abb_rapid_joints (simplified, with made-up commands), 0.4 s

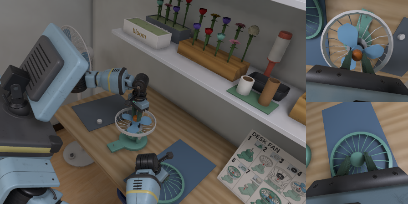R joints 86 52 -57 109 -132 75 44, 605 -268 64, 59 7 -81, 12 -99 0, 41. L joints 125 1 -84 45 -90 98 -128, 635 30 167, 0 -1 -100, -12 99 -1, 28. Torso joints 380. Base. Camera 55 -749 967, 53 62 -58, 81 -57 14
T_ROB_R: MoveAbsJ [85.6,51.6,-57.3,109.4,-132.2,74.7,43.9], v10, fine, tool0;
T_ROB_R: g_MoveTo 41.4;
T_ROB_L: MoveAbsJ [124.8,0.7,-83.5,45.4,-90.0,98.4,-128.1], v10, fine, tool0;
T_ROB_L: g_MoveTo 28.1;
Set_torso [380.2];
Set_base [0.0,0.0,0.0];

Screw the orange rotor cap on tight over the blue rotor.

T_ROB_R: g_MoveTo 31.6;
T_ROB_L: MoveAbsJ [124.8,0.7,-83.5,45.5,-90.0,98.4,-128.4], v10, fine, tool0;
T_ROB_L: g_MoveTo 0.0;
